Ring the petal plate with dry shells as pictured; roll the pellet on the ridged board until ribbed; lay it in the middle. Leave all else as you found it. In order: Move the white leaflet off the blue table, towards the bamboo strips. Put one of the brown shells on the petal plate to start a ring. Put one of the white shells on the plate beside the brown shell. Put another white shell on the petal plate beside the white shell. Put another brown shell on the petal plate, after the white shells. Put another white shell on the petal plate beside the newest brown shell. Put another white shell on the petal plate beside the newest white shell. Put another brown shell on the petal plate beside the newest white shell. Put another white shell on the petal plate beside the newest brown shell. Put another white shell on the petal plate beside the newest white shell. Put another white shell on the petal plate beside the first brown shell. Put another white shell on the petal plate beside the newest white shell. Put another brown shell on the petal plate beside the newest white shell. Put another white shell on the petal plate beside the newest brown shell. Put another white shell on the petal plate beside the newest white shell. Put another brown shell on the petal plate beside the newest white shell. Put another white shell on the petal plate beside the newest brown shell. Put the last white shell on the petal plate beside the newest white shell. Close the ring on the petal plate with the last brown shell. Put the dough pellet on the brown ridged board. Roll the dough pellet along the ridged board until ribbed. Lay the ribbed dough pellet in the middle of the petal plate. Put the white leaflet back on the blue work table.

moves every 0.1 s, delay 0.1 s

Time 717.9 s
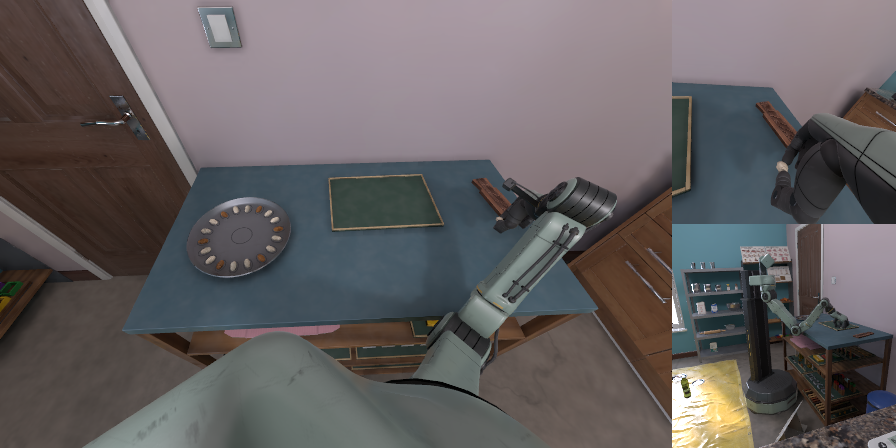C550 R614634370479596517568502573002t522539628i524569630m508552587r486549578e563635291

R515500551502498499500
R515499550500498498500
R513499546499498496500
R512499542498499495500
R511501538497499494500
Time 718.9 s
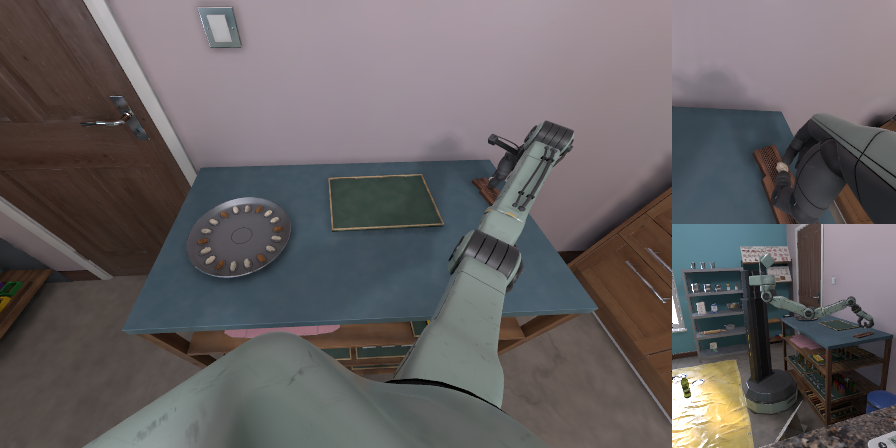C550 R627637412491600505563502577002t522539628i524569630m508552587r486549578e566598317

R501519508497500493500
R501519502
R501514500
R500508500i500501500m500500501
R499503500500500500500t500497500i499505500r500500501
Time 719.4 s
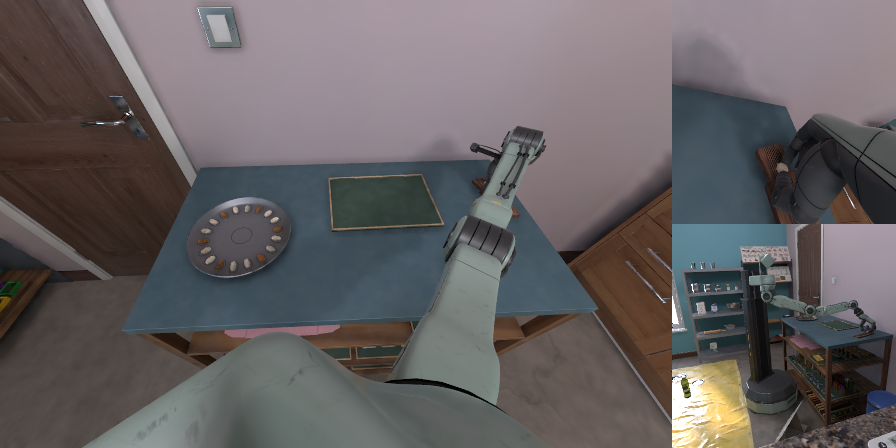C550 R628646415500600500563500577002t522539628i524569630m508552587r486549578e564599318

Rt501494501i499509501m500500502
Rt501493500i499510500r500500502
Rt500495500r500500501
Rt500498500i499505500
hold
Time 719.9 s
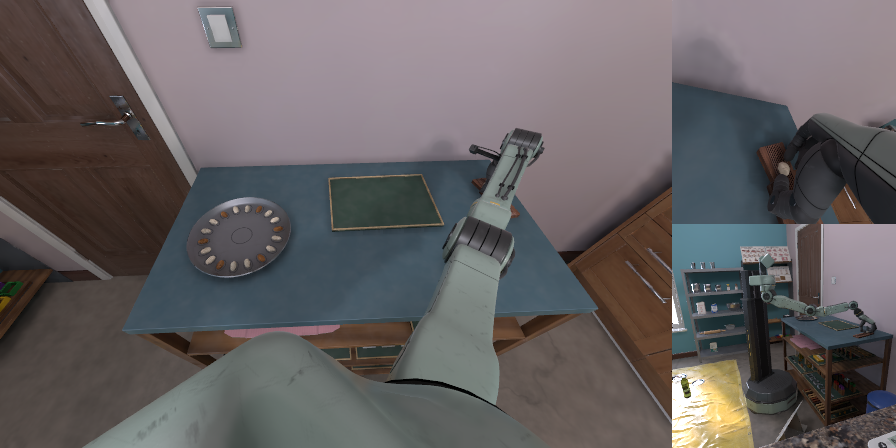C550 R628646415500600500563500577015t522532628i523580630m508552589r486549580e564599318

hold
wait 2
R500495500
R501488500
R502479499501497499500i500499500
R502474498502495499500t500498500i500501500
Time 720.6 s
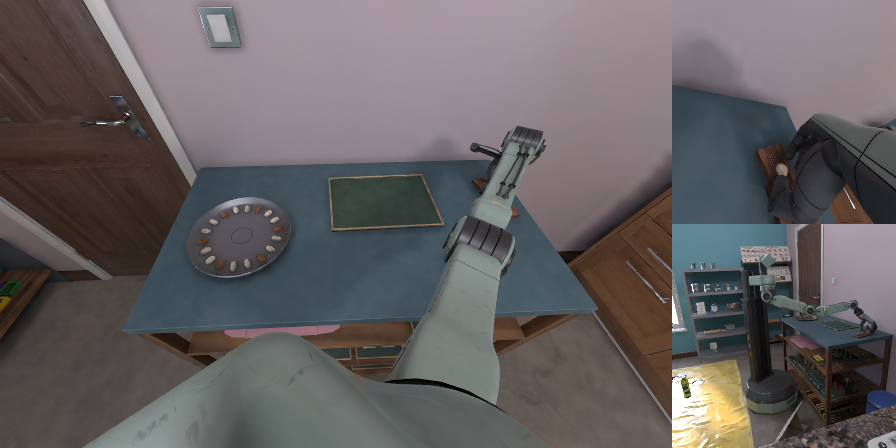C550 R628643415500600500563500578015t522532629i523582630m508552589r486549580e565598318

R504475496502492498500t500494500i500504500
R505479496503488498500t500491501i499508500
R506487495504488498500t499491502i499508502
R506493495504489498500
R504497497503491499500
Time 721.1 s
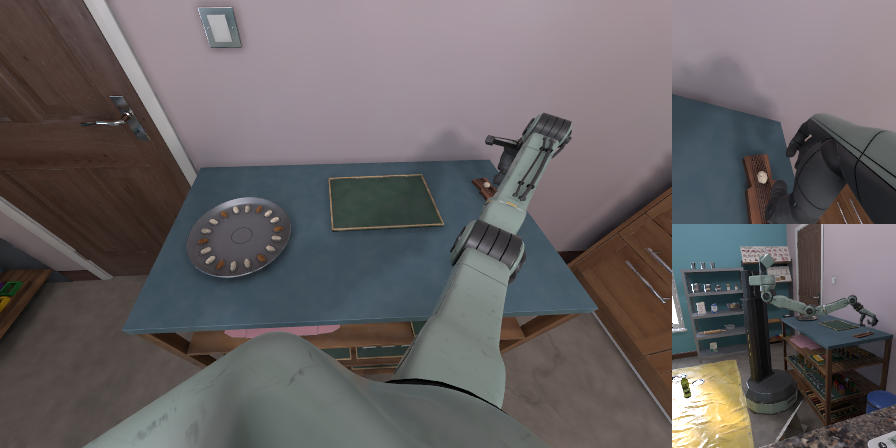C550 R631632413504600506547492588029t522523630i522590632m508552589r486549580e569600315

R503498498502494500500
hold
R501500500
hold
hold
